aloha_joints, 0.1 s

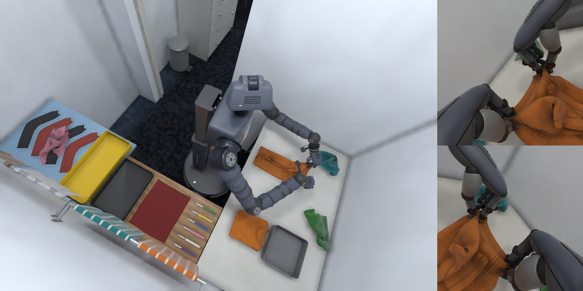R joints 49 20 -63 86 32 -57 34, 607 -2 883, 7 9 -99, 89 44 10, 0, tips 16 36 124, 21 50 126, 4 50 125, -13 47 122, -27 49 110. L joints 31 18 -24 87 39 -67 -10, 615 125 883, 5 -9 -99, -83 55 -9, 0, tips 15 -40 124, 22 -54 127, 4 -50 125, -13 -47 122, -27 -49 109. Torso joints 749. Base. Camera 73 -525 2085, -5 39 -92, 91 40 12
[0.537, 0.321, -0.421, 1.517, 0.683, -1.170, -0.182, 0.00, 0.015, -0.040, 0.124, 0.022, -0.054, 0.127, 0.004, -0.050, 0.125, -0.013, -0.047, 0.122, -0.027, -0.049, 0.109, 0.861, 0.352, -1.107, 1.497, 0.550, -0.997, 0.596, 0.00, 0.016, 0.036, 0.124, 0.021, 0.050, 0.126, 0.004, 0.050, 0.125, -0.013, 0.047, 0.122, -0.027, 0.049, 0.110, 0.749, 0.000, 0.000, 0.000]

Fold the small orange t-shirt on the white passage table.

[0.476, 0.358, -0.405, 1.673, 0.658, -1.192, -0.134, 0.00, 0.022, -0.085, 0.096, 0.018, -0.022, 0.110, 0.005, -0.037, 0.118, -0.013, -0.047, 0.122, -0.027, -0.049, 0.109, 0.838, 0.387, -1.103, 1.642, 0.473, -1.068, 0.663, 0.00, 0.022, 0.081, 0.097, 0.017, 0.023, 0.110, 0.005, 0.036, 0.117, -0.013, 0.047, 0.121, -0.027, 0.049, 0.110, 0.749, 0.000, 0.000, 0.000]
